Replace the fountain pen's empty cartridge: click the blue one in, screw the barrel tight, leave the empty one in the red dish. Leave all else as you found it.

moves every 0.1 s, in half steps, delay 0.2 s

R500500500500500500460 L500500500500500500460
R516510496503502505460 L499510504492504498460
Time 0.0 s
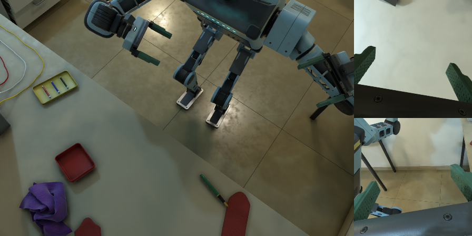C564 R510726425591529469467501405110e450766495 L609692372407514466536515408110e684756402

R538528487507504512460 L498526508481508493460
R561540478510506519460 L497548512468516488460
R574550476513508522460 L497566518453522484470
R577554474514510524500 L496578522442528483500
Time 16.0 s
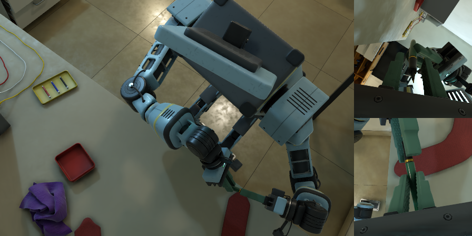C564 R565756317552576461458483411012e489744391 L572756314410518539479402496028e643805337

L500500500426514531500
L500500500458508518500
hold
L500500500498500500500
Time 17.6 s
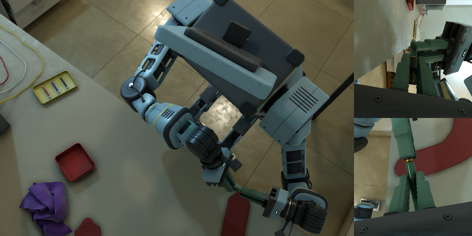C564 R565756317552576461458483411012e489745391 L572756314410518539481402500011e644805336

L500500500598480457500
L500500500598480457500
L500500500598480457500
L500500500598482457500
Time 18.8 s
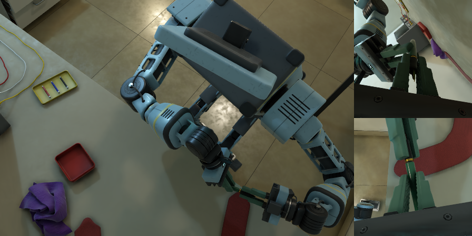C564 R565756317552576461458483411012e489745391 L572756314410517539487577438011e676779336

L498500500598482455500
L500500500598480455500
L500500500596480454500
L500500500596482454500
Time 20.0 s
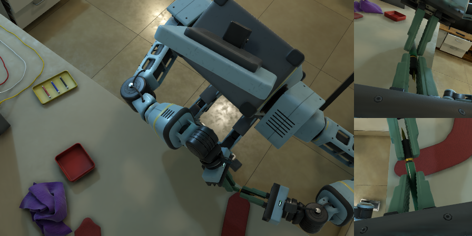C564 R565756317552576461458483411012e489745391 L573756313410517539534475591011e687749333

L500500502588484461500
L500500502572486467500
L500502502542492480500
hold
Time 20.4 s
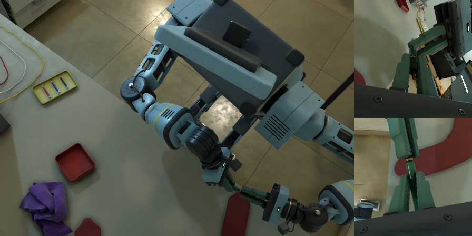C564 R565756317552576462458483411012e489745391 L573756313410517539507416554011e688743332

hold
hold
L500500502498500500517
hold
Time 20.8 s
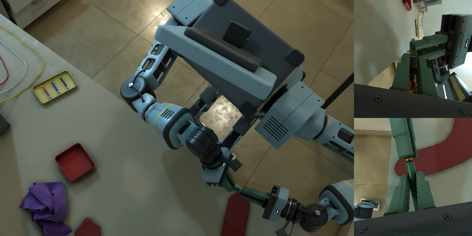C564 R565756317552576462458483411012e489745391 L573756313410517539501409542011e688742332

hold
hold
L500500498482504508500e499498498
L500500498453510521500
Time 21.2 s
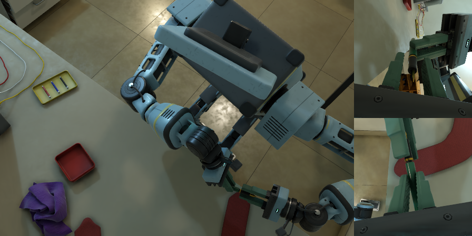C564 R565756317552576461458483411012e489744391 L573756314410517539501410543028e688742332

L500500500428514531500
L500500500412516539500
L500500500405518542500
L500500500402520543500
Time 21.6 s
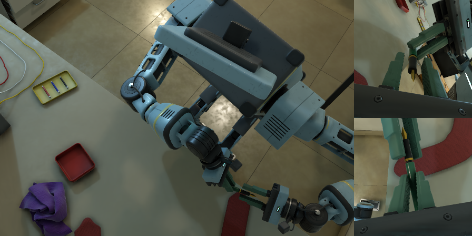C564 R565756317552576461458483411012e489744391 L573756314410517539524444579028e688746333

L500500500400520545500
L500500500402518543500
L500500500402518543500
L500500500402518543500
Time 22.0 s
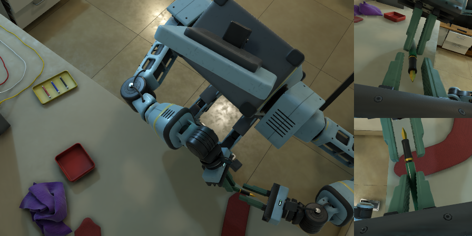C564 R565756317552576461458483411012e489744391 L573756314410517539543522588028e686755334

L500500500402518543500e487538503
L500500500402518543500
L500502500402518543500
L500500500402520543500
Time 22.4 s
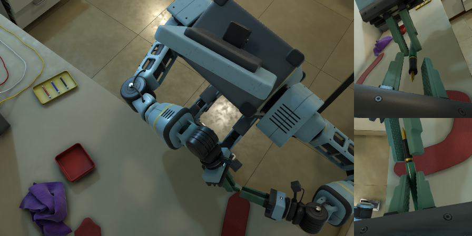C564 R565756317552576461458483411012e489745391 L572756314410517539533586539028e684764335

L500500498403518541500
L500500498402518543500
L500500500402520543500
L500500500402520543500
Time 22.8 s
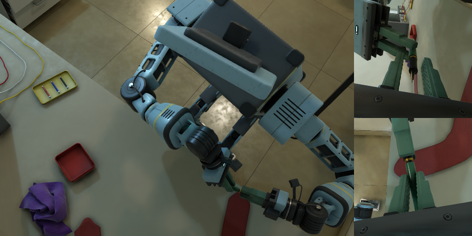C564 R565756317552576461458483411012e489745391 L573756313410518539503593465028e678776336

L500500500402518543500
L500500500402518543500
L500500500402518543500
L500500500402520543500
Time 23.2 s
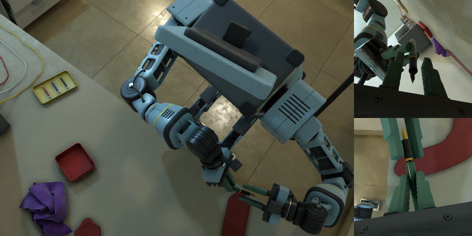C564 R565756317552576461458483411012e489745391 L573756314410518539470540413028e670787336

L500500500402520543500
L500500500402518543500
L500500500402518543500
L500498500403518541500
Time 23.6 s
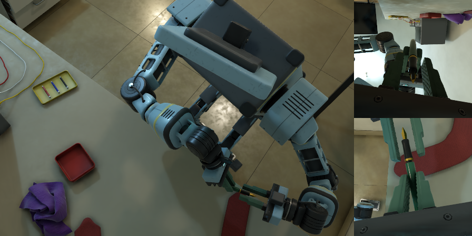C564 R565756317552576461458483411012e489745391 L572756314410517539457460419028e659797337

L500500498400520543500
L500500500400520543500
L500500500402518543500
L500500500400518543500
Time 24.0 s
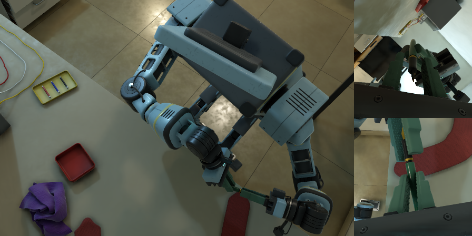C564 R565756317552576461458483411012e489745391 L573756314410517539472407477028e647804337

L500500500405518540500
L500500500416516536500
L500500500440512526500
hold
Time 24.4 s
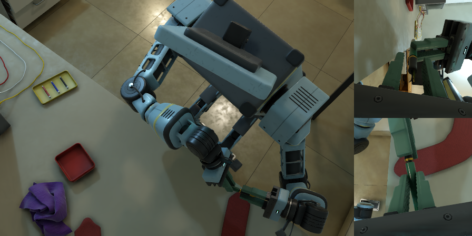C564 R565756317552576461458483411012e489745391 L573756314410517539503411546028e636808336

L500500500495502503500
L500500500500500500500
hold
L500500500500500500472
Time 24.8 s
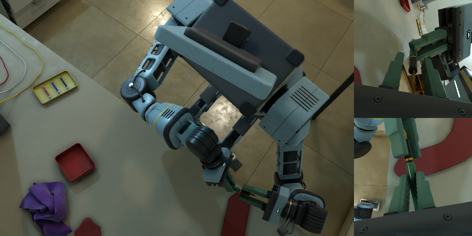C564 R565756317552576461458483411012e489745391 L572756314410517539509418556028e634808336

hold
hold
hold
L500500500517496492500
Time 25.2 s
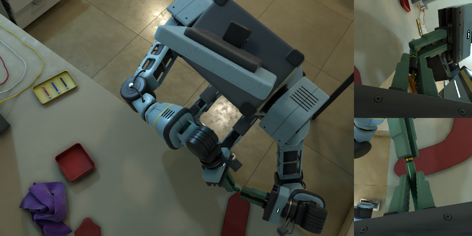C564 R565756317551576461458483411012e489745391 L572756314410517539509418556012e634808336

L500500500547492479500
L500500500574486467500
L502500500588482461500
L502500500595482458500
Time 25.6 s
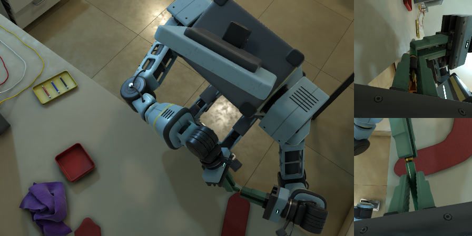C564 R565756317552576461458483411012e489745391 L573756314410518539489402518011e640807336

L500500500598480457500
L500500500598480457500
L500500500600480457500
L500500500598480457500
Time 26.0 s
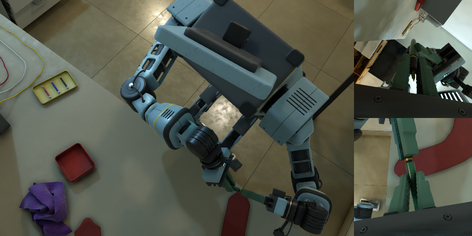C564 R565756317552576461458483411012e489745391 L573756314410517539464419454011e652801337

L500500500598480457500
L502500500596482456500
L502500500596482456500
L500500498598480455500
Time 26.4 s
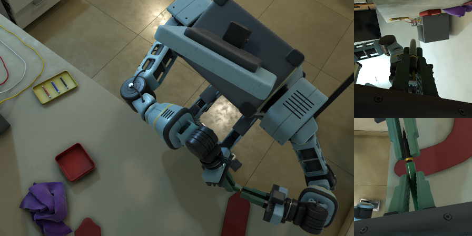C564 R565756317552576461458483411012e489745391 L573756314410517540458486410011e663794337

L500500500598480455500
L500500500598480457500
L502500500596482456500
L502500499596482456500
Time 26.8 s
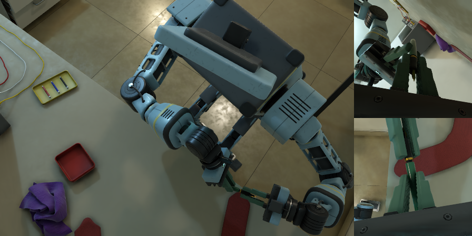C564 R565756317552576461458483411012e489745391 L573756313410517539479563425011e673784337

L500500498598480455500
L500500500598480455500
L502500500598482455500
R500500500501502502500 L502500500596482454500
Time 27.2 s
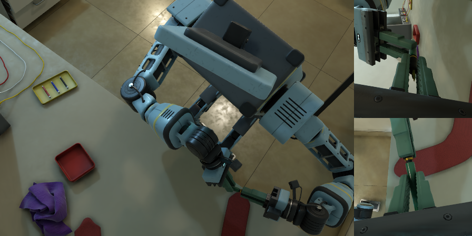C564 R565756317552576461458483411012e489745391 L573756313410517539514598489011e680772336

R498500500 L500500498598482455500
L500500500598482455500
L502500500598482455500
L502500500596482456500
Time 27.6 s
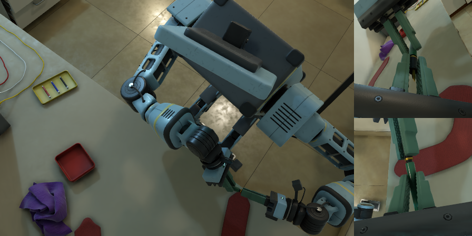C564 R565756317551576461457483411012e489744391 L573756313410517539539569560011e685761335

L502500500596482456500
L502500500598482455500
L502500500598482455500
L502502499598482455500
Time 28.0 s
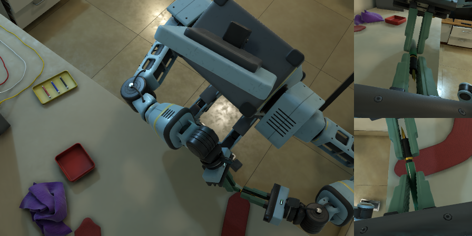C564 R565756317552576461458484411012e489744391 L573756313410517539539495592011e687752334

L502502499598482455500
L502500500591484457500
Re500498500 L502500500580486463500e503464497
L502500500558490474500
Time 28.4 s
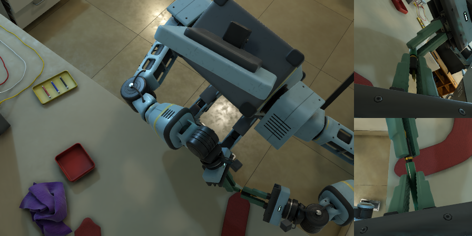C564 R565756317551577461458484411012e489744391 L573756313410517539514425565011e688744333

L502500500528494488500
hold
hold
L500500502500502500500
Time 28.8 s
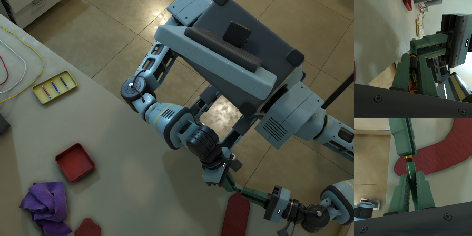C564 R565756317551577461458484411012e489744391 L574756313409517539501410543011e688741333

R493502502
R483504508
R463508515
R441512528
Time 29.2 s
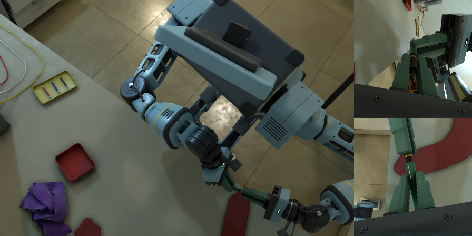C564 R563757317551577461457483411012e487745392 L574756313410517539501410543011e688741333

R432518532502504500500
R443524529508510500500
R471534517512518501500
R501546504516528502500
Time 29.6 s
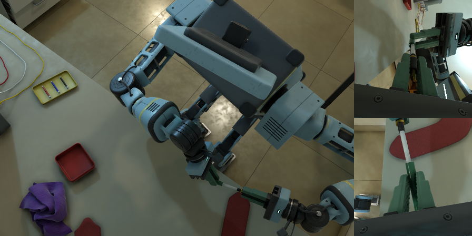C564 R550760323549578461454485413012e477749400 L573756313410517539501410543011e688741332

R519552497518532503500
R527550492518534503500
R525548490516534502500
R521548491514532502500
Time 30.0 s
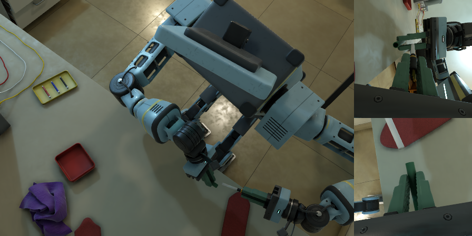C564 R553771323539583461435495424012e480751398 L574756313410517539501410543011e688741332

R512546493510524502500
R507544498506512501500
R502536500
R500526500
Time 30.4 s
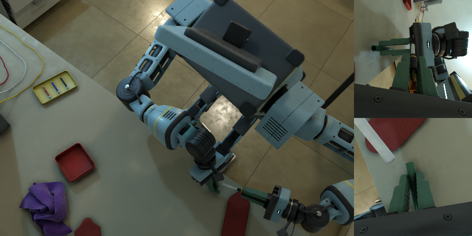C564 R556782322531587461422499437012e485753395 L574756313410517539501410543011e688741332

R500516500
R498508500
hold
R498508500500500498500
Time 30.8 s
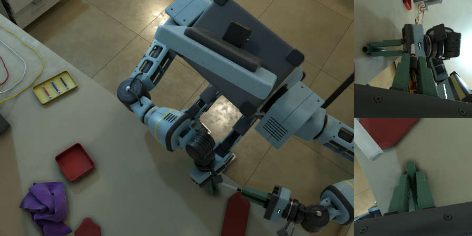C564 R556784322531587461422499437012e485755396 L574756313410517539501410543011e688741332

hold
R500508500500500500510
R500508500500500500509
hold
hold
